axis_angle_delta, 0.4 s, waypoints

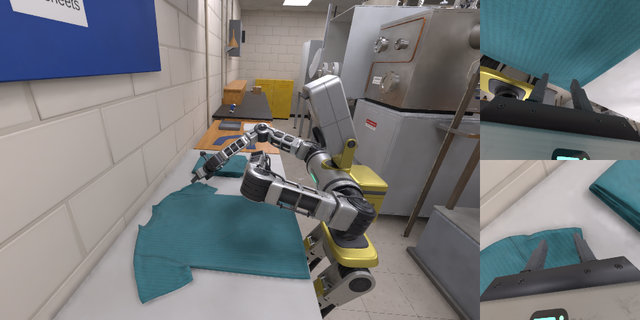R 647 -278 910, 59 -35 -73, -51 -86 0, 51. L 256 -105 946, -34 -12 -93, 35 -94 0, 43. Base. Camera 365 760 1501, 4 -91 -41, -100 -6 4

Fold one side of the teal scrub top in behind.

right position: 0.0 -2.4 -2.1; rotation: 0.24 0.82 -0.51 0.2
left position: -6.2 -7.5 -3.3; rotation: -0.28 0.78 -0.56 7.5
base: 0.0 0.0 0.0
